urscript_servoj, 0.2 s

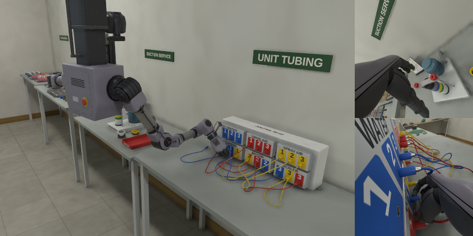R joints 26 8 65 -36 -81 143, 581 -477 29, 60 -26 -76, -58 -79 -18, 0, tips 8 44 106, 22 61 110, 5 45 63, -12 43 56, -28 40 51. L joints -2 81 132 36 -77 46, 467 482 298, 9 34 -94, -98 -12 -14, 96, tips 15 12 123, 26 -105 124, 5 -106 125, -16 -106 122, -40 -102 103. Torso joints 460. Base. Camera -760 -1211 730, 72 62 -31, 65 -76 1
servoj([0.4479, 0.1341, 1.1425, -0.6313, -1.4194, 2.4896]) # right
rq_move(255) # right
set_thumb([0.008, 0.044, 0.106]) # right
set_index([0.022, 0.061, 0.110]) # right
set_middle([0.005, 0.045, 0.063]) # right
set_ring([-0.012, 0.043, 0.056]) # right
set_little([-0.028, 0.040, 0.051]) # right
servoj([-0.0331, 1.4104, 2.2957, 0.6353, -1.3482, 0.8111]) # left
rq_move(0) # left
set_thumb([0.015, 0.012, 0.123]) # left
set_index([0.026, -0.105, 0.124]) # left
set_middle([0.005, -0.106, 0.125]) # left
set_ring([-0.016, -0.106, 0.122]) # left
set_little([-0.040, -0.102, 0.103]) # left
set_torso([0.460])
set_base([0.000, 0.000, 0.0000])

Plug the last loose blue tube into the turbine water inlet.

servoj([0.4150, 0.1382, 1.1880, -0.6256, -1.4229, 2.4797]) # right
set_thumb([0.014, 0.036, 0.108]) # right
set_index([0.022, 0.057, 0.109]) # right
set_middle([0.005, 0.044, 0.070]) # right
set_ring([-0.012, 0.041, 0.064]) # right
set_little([-0.027, 0.038, 0.058]) # right
servoj([-0.0320, 1.4080, 2.2942, 0.6346, -1.3489, 0.8081]) # left
set_base([0.000, 0.000, 0.0006])
